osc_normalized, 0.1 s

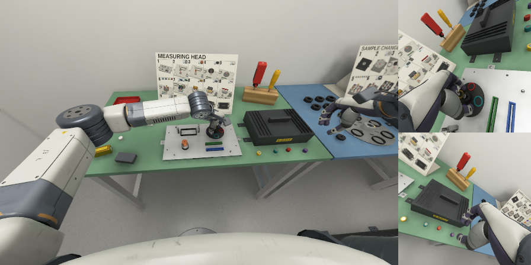R 395 -455 190, 0 0 -100, 98 -21 0, 26, tips 15 26 124, 23 67 125, 6 67 125, -10 40 66, -21 39 60. L 546 -118 42, 0 0 -100, -71 70 0, 25, tips 15 -19 124, 15 -74 126, 6 -44 74, -10 -40 66, -22 -39 59. Base. Head -5 49. Camera 128 -6 509, 65 -5 -76, -8 -100 0

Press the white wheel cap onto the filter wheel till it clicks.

[0.000, 0.000, 0.000, 0.000, 0.000, 0.000, 0.47, 0.000, 0.000, 0.000, 0.000, 0.000, 0.000, 0.000, 0.000, 0.000, 0.000, 0.000, 0.000, 0.000, 0.000, 0.000, 0.000, 0.000, 0.019, 0.000, 0.000, 0.000, 0.50, 0.000, 0.000, 0.000, 0.000, 0.000, 0.000, 0.000, 0.000, 0.000, 0.000, 0.000, 0.000, 0.000, 0.000, 0.000, 0.000, 0.000, 0.000, 0.000, 0.000]
